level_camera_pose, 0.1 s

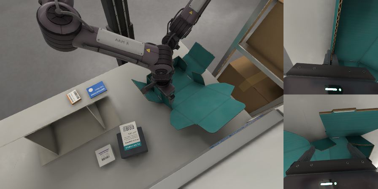R 71 643 319, 10 99 4, -60 3 80, 109. L 60 687 481, -23 96 -16, 58 0 -81, 3. Base. Camera 734, -5 90 44, 100 6 0
R518661330510599504440503580109 L515672370477596484558500419003 B500500500

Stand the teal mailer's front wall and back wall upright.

R513660335509599506440500580088 L515673370478596483560500420000
